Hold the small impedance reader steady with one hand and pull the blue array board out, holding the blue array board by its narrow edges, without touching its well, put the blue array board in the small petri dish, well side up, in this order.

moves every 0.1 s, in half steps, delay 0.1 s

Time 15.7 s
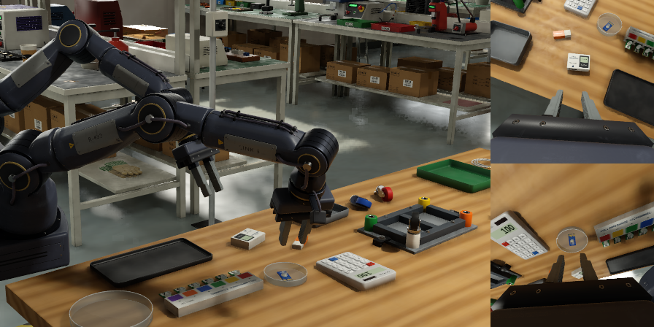C517 R526642581488591540404500471030e461581588 L485642650542587472445500416036e396561701

done
